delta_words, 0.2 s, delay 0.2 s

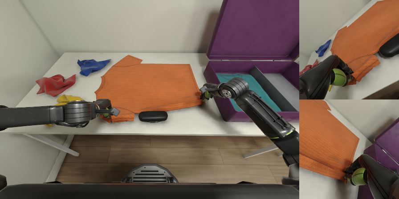R 306 502 399, 1 100 0, 0 0 100, 0, tips 15 40 125, 23 52 126, 2 48 125, -12 47 122, -28 49 109. L -197 486 281, 1 100 -1, 0 -1 -100, 0, tips 14 -40 124, 22 -50 126, 3 -50 125, -12 -47 122, -28 -49 109. Base. Head 0 52. Camera 561, 0 79 62, 100 0 0

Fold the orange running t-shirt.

R up 7 away 11t505540477i495474487m503490495r500500500l500501500 L up 38 away 30 tipaway 0 open 1t506461478i496524488m502511494r500500500l500499500 B500500500 E499500
